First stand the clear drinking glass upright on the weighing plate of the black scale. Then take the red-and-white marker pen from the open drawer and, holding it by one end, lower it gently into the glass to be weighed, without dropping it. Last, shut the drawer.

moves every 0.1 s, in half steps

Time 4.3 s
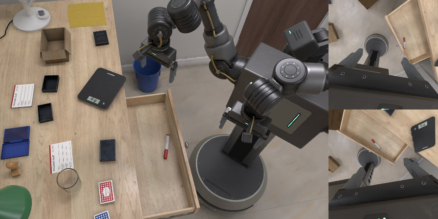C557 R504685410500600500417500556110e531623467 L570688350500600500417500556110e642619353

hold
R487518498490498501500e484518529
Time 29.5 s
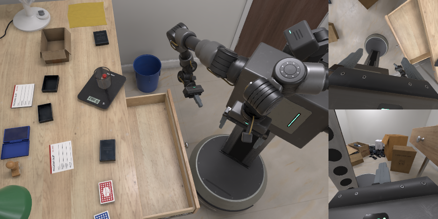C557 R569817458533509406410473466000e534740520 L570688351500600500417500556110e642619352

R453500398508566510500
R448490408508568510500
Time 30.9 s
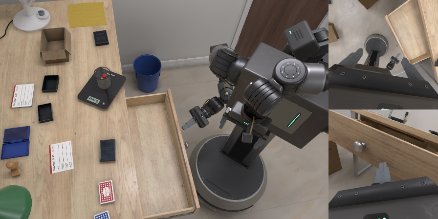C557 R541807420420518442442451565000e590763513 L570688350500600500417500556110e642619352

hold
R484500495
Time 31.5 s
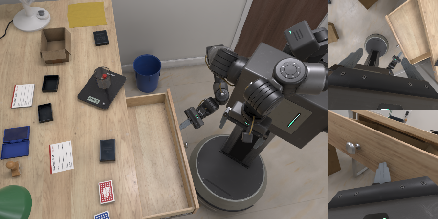C557 R533807419421518442441451565000e583765513 L570688351500600500417500556110e642619352

R403498482
R387500479501502502500
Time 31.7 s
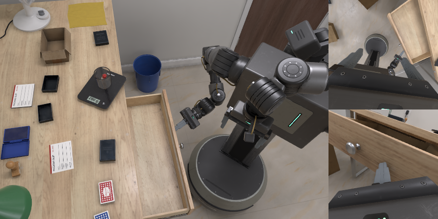C557 R526807417421518442441452565000e577767512 L571688351500600500417500556110e642619352

R381500479
R384500480
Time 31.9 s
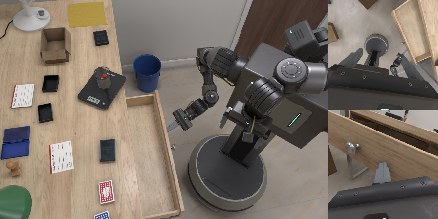C557 R516807415421518442442451565000e570768511 L570688350500600500417500556110e642619352

R385500480
R387500479
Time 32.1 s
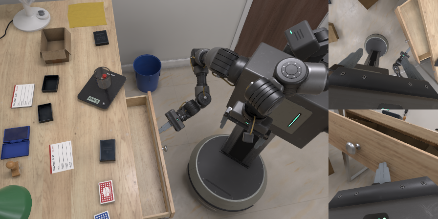C557 R506807413421518442442451565000e562769509 L570688350500600500417500556110e642619352

R385500480
R385500480
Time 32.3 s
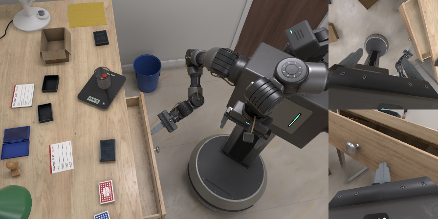C557 R497807411421518442442451565000e555769507 L570688351500600500417500556110e642619352

R385500480
R385500480
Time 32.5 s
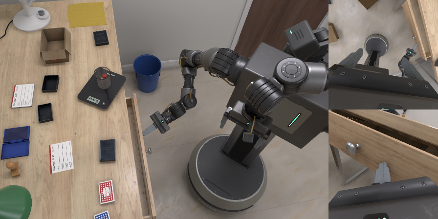C557 R487807409421518442442451565000e548769505 L570688351500600500417500556110e642619352

R385500480e421490472
R394500481
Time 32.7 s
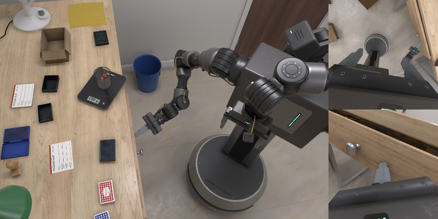C557 R477807408421518442442451565000e541768503 L570688351500600500417500556110e642619352

R406500484
R424500488
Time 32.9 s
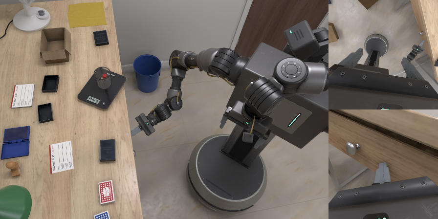C557 R470807406421518442442451565000e535767501 L570688351500600500417500556110e642619352

R437500490
R451500491
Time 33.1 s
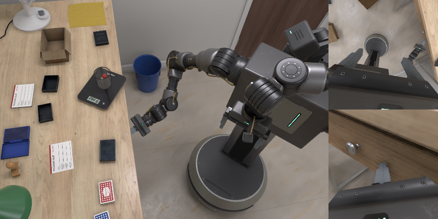C557 R464807405421518442442451565000e532767499 L570688350500600500417500556110e642619352

R460500495
R472500497
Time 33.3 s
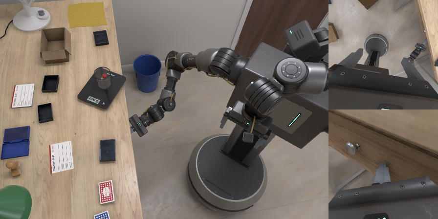C557 R461807405421518442442451565000e531766498 L570688350500600500417500556110e642619352

hold
hold
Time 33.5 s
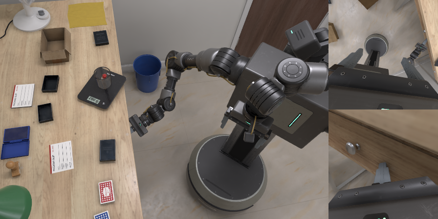C557 R461807405421518442441451565000e530766498 L571688351500600500417500556110e642619352

hold
R501496502501502502540
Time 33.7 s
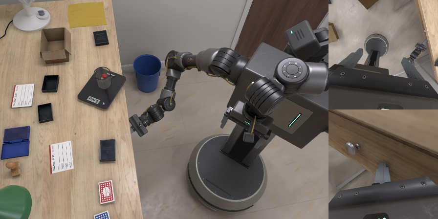C557 R461807405421518442441451565000e530766498 L570688351500600500417500556110e642619352

R527492506501502502540
R556488510499500503540
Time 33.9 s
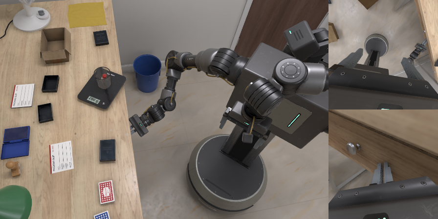C557 R462806405420518442442451565014e532766499 L569688350500600500417500556110e642619352

R575488515499500503540
R575488515501500502532
